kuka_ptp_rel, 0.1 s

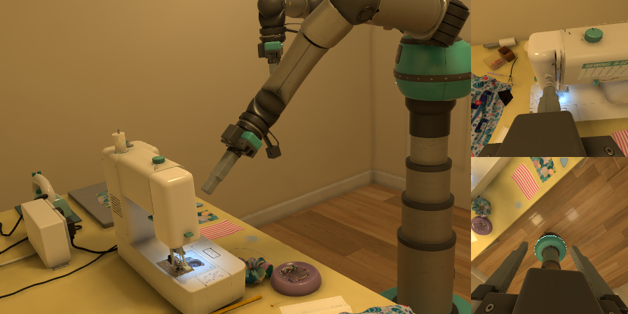R joints 99 11 -90 87 -81 92 -104, 398 49 346, 0 0 -100, 0 -100 0, 80. L joints -64 130 22 99 37 -53 125, 503 443 232, 54 54 -65, 71 -71 0, 0. Torso joints 318. Camera 242 1353 590, 20 -93 -30, -98 -19 -9

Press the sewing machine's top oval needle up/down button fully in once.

L: PTP_REL {A1 -0.13, A2 0.10, A3 0.06, A4 -0.34, A5 0.13, A6 0.21, A7 -0.13}
